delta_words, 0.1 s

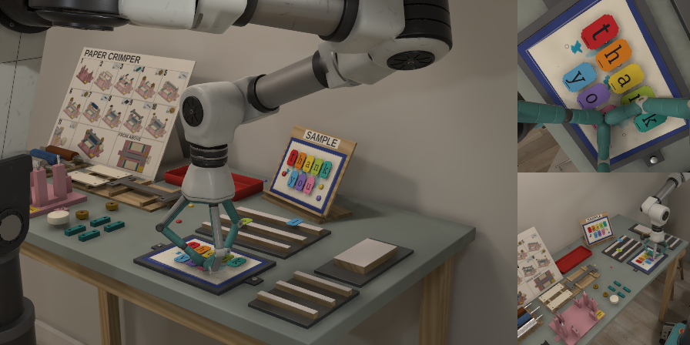R -89 520 1089, -5 100 1, 98 5 -18, 2, tips 0 -7 165, 7 4 165, -6 3 165. Base. Camera 510, 0 29 96, 100 0 0

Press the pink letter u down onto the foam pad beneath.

R right 2 up 3 near 1 tipaway 0 close 1t500499501i500500500m500499500 B500500500
